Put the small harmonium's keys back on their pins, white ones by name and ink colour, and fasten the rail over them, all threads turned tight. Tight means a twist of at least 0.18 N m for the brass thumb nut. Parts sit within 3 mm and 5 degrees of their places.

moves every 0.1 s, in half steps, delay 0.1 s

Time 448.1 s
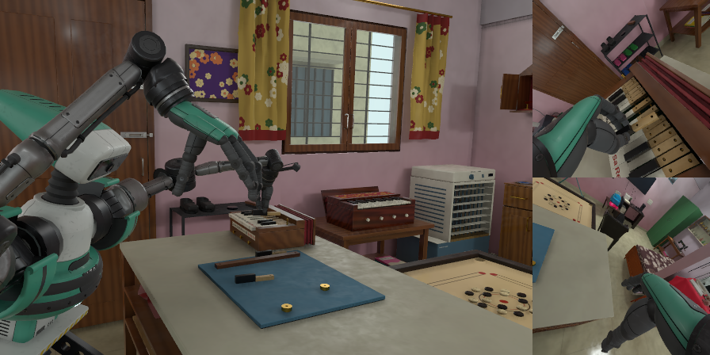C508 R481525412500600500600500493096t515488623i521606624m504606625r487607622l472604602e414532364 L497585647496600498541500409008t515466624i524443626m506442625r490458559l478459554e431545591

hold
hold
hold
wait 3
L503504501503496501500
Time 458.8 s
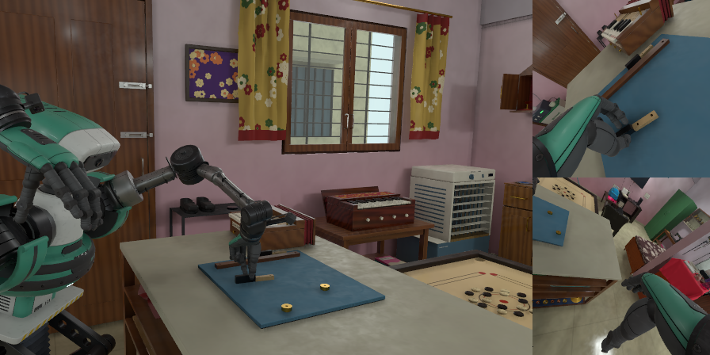C508 R423535404500600500599500490096t515488623i521606624m504606625r487607622l472604602e359556379 L490607538500600501533501406015t515468624i524438626m506438626r490460566l479461559e442533570

Lt500496500i500506500m500505500
Lt500500499i500501500m500501500
Lt501495499i499502499m500502499r500499499
L501496502t501493498m500502498r500500497l501499498
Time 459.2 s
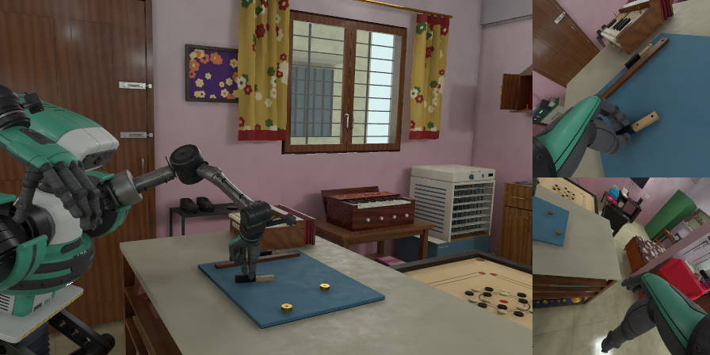C508 R423535404500600500599500490096t515488623i521606624m504606625r487607622l472604602e358555379 L489607538500600500533500406010t515467624i524442626m506442626r490460566l479461559e442533570

L500480509498506501500i499503499m500503498l501500497
L499462521498514501500r500500497l501500497
L499450549500532500500i500504499m500503499r500500497l500500498
L500450580502548499500l500499498
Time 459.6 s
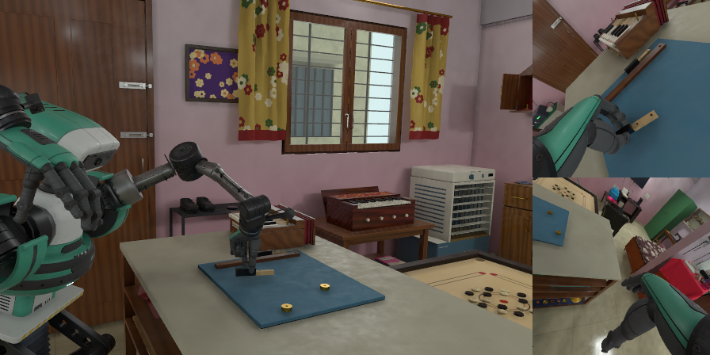C508 R423535404500600500599500490096t515488623i521606624m504606625r487607622l472604602e358555379 L490602541500600500526500404008t515465624i523442626m506442625r490460562l479461556e441531573

L500454608500558500500e441464605
L501460623501562502500r500499498l500499499e430482619
L501464628501556502500e428516629
L501468630503546501500e430548628
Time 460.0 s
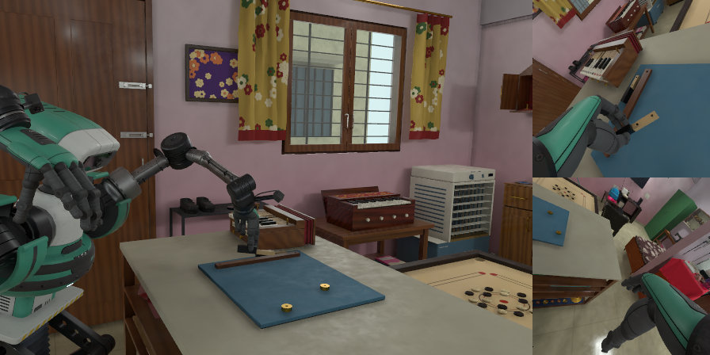C508 R423536404500600500599500490096t515488623i521606624m504606625r487607622l472604602e359556379 L490593564499600500484499401008t515466624i524442626m506442625r490459560l479460554e429525594

L500472631503534501500e434568613
L500474631503524501500e435572592
L499478633e440564570
L501480634501500502500e449552551
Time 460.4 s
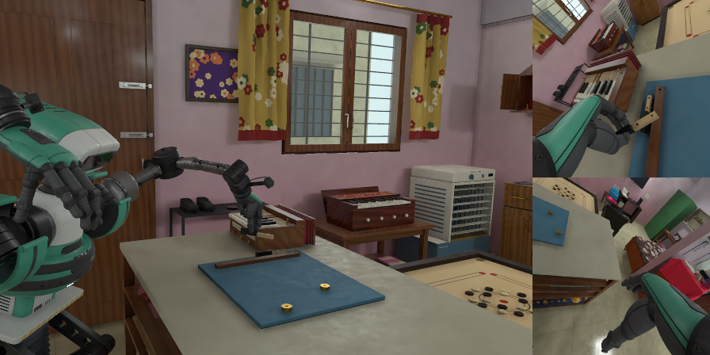C508 R423535404500600500599500490096t515488623i521606624m504606625r487607622l472604602e359556379 L490587591499600500462500408008t515466624i524442626m506442625r490459560l479460554e415537618

L501484634501488502500e462546536
L499488633502478504500e473530522
L500490632504466503500
L502490632503456501500
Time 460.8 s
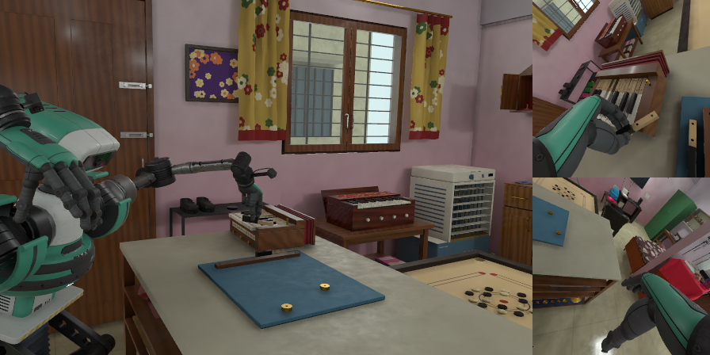C508 R423535404500600500599500490096t515488623i521606624m504606625r487607622l472604602e359556379 L490584620497600500472499404008t515466624i524442626m506442625r490459560l479460554e406547626

L502494632500444500500
L501498628500436500500
L502502612501436502500e551482467
L502506590503442501500e555480461
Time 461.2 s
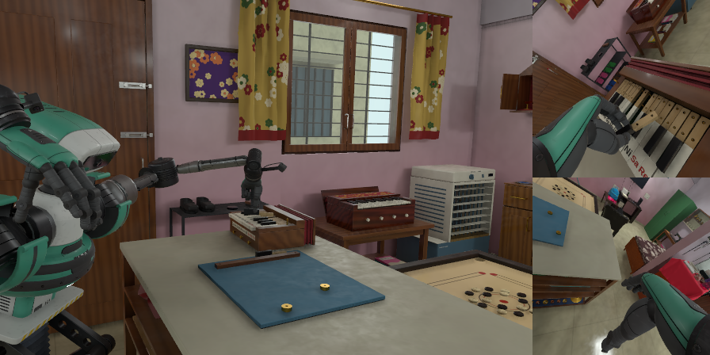C508 R423535404500600500599500490096t515488623i521606624m504606625r487607622l472604602e359556379 L490584650495600498518499402008t515466624i524442626m506442625r490459560l479460554e412546623

L502504561502454499500
L503502539502468499500
L504500518502484499500
hold
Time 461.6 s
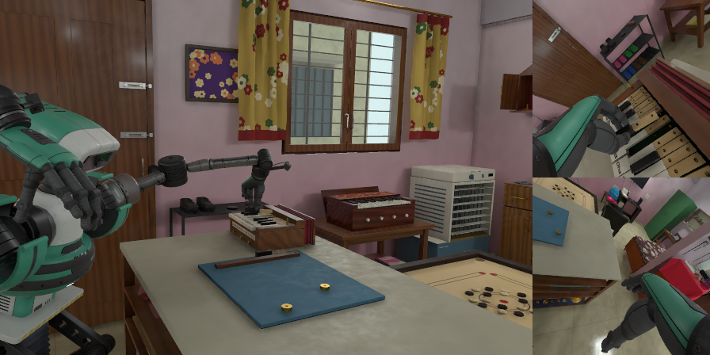C508 R423535404500600500599500490096t515488623i521606624m504606625r487607622l472604602e359556379 L490584660495600497540500409008t515466624i524442626m506442625r490459560l479460554e419544617

hold
hold
hold
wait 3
L504506500503498501500
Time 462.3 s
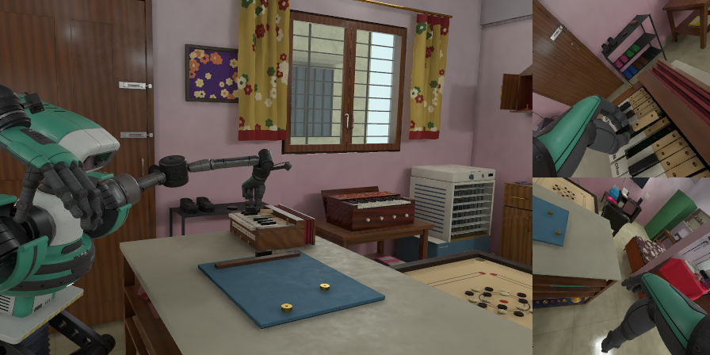C508 R423535404500600500599500490096t515488623i521606624m504606625r487607622l472604602e359556379 L490584660496600498541500409008t515466624i524442626m506442625r490459560l479460554e420544617

L510512502504496500500
L512514503504496500500
L510510502503496501500
L505506502
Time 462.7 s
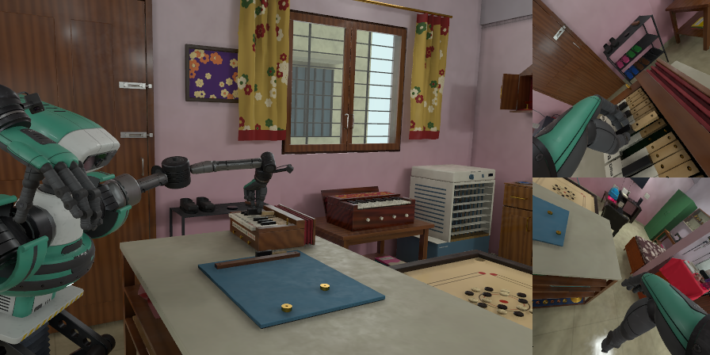C508 R423535404500600500599500490096t515488623i521606624m504606625r487607622l472604602e359556379 L493587660495600501544503410008t515466624i524442626m506442625r490459560l479460554e423545614

L501504502
L498506501
L498506501
L499506503
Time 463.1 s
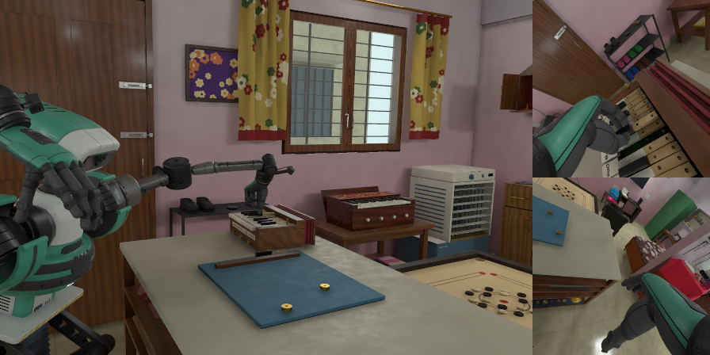C508 R423535404500600500599500490096t515488623i521606624m504606625r487607622l472604602e359556379 L493588660495600501544503410008t515466624i524442626m506442625r490459560l479460554e424546614

L499506503500502500500
L498506501
L500506500500502500500
L500506500
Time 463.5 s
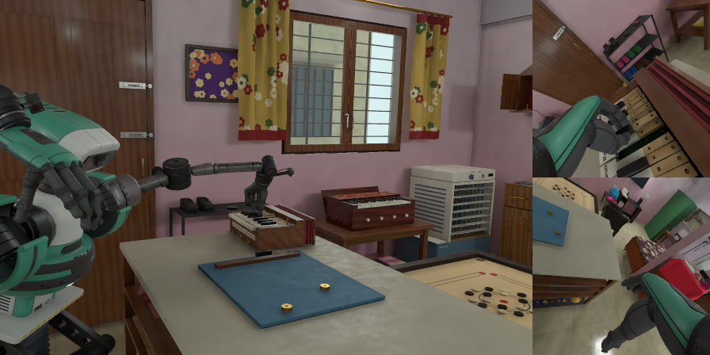C508 R423535404500600500599500490096t515488623i521606624m504606625r487607622l472604602e359556379 L492590661495600501543503410008t515466624i524442626m506442625r490459560l479460554e423546615

L500506500
hold
hold
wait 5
L499500498502500499500
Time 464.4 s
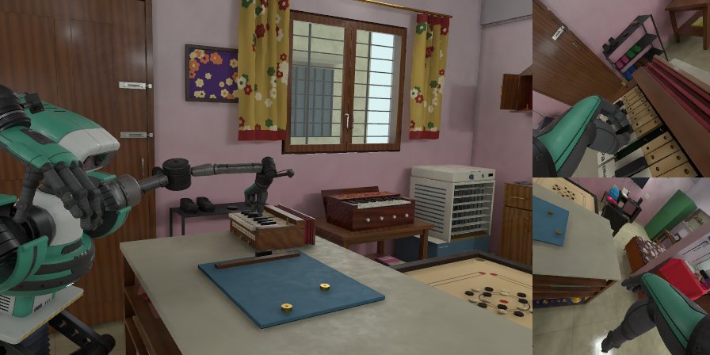C508 R423535404500600500599500490096t515488623i521606624m504606625r487607622l472604602e359556379 L493591661495600501543503410008t515466624i524442626m506442625r490459560l479460554e423547615

L497500499504500498500t500496499i499503499m500502500r500499499l500500499
L498500501504500498500t500499500i500501500m500501500r500499500l500500499
Lt500501500i500499500m500499500r500501500l500500501
L498500501502500499500t500501500i500499500r500501500l500500501
